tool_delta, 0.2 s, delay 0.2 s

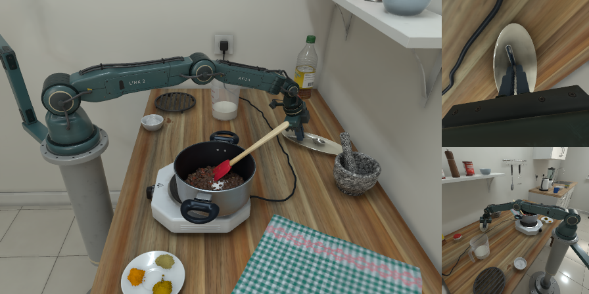R 307 654 1025, 35 93 13, 41 -28 87, 6. Camera 678, 1 57 82, 100 -2 0

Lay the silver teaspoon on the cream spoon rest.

R500499502500500500514
